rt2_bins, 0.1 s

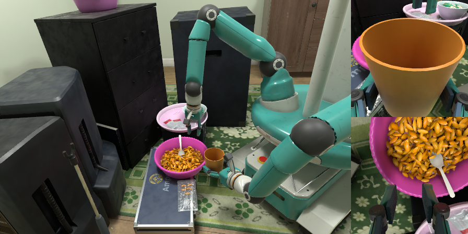R 380 -352 314, 1 -6 -100, 58 -81 5, 34. L 428 -160 268, -8 -97 -25, -100 9 0, 70. Camera 898 370 955, -43 -73 -53, -83 55 -9

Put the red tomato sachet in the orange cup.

0 131 112 117 128 131 142 165 128 128 128 128 128 128 77
